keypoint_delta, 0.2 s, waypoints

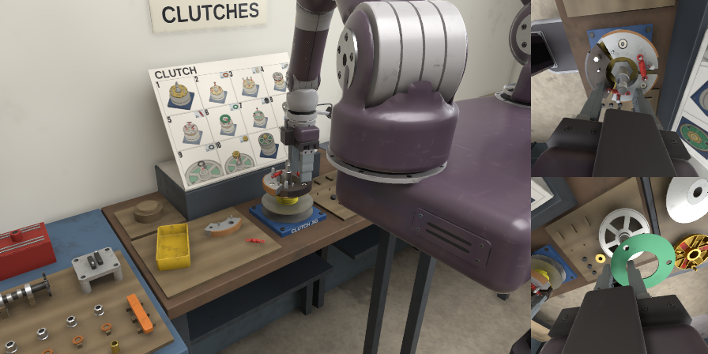R 279 378 989, 0 100 0, 93 0 38, 29. L 79 414 862, 0 100 0, -34 0 94, 52. Base. Camera 532, 0 44 90, 100 1 0

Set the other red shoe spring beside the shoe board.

R500499500527501512473501489 L500501500514500462487500538 B500500501
